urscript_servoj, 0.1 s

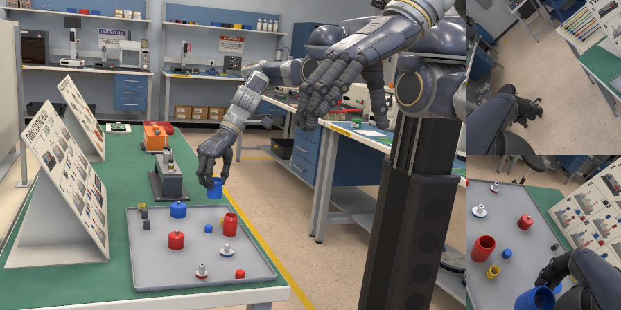R joints 68 79 -111 126 44 -50 42, 386 -150 955, 0 -1 -100, 86 51 -1, 34, tips 15 21 124, 24 70 125, 6 70 125, -10 41 57, -22 42 51. L joints 93 89 -45 112 94 -97 18, 362 380 1226, 0 0 -100, -100 0 0, 96, tips 15 12 123, 21 -106 124, 4 -106 125, -13 -107 122, -28 -104 102. Torso joints 639. Base. Camera 664 867 1314, -29 -92 -26, -96 28 8
servoj([1.1881, 1.3827, -1.9453, 2.2029, 0.7696, -0.8695, 0.7350]) # right
rq_move(166) # right
set_thumb([0.015, 0.021, 0.124]) # right
set_index([0.024, 0.070, 0.125]) # right
set_middle([0.006, 0.070, 0.125]) # right
set_ring([-0.010, 0.041, 0.057]) # right
set_little([-0.022, 0.042, 0.051]) # right
servoj([1.6305, 1.5503, -0.7804, 1.9472, 1.6444, -1.7002, 0.3178]) # left
rq_move(0) # left
set_thumb([0.015, 0.012, 0.123]) # left
set_index([0.021, -0.106, 0.124]) # left
set_middle([0.004, -0.106, 0.125]) # left
set_ring([-0.013, -0.107, 0.122]) # left
set_little([-0.028, -0.104, 0.102]) # left
set_torso([0.639])
set_base([0.000, 0.000, 0.0000])

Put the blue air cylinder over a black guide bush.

servoj([1.2083, 1.5872, -1.9113, 2.1635, 1.1151, -0.6789, 0.4433]) # right
rq_move(206) # right
set_thumb([0.016, 0.035, 0.121]) # right
set_index([0.023, 0.063, 0.124]) # right
set_middle([0.006, 0.064, 0.123]) # right
set_ring([-0.010, 0.043, 0.056]) # right
set_little([-0.022, 0.042, 0.050]) # right
servoj([1.6316, 1.5505, -0.7811, 1.9474, 1.6449, -1.6993, 0.3173]) # left
set_base([0.000, 0.000, -0.0001])
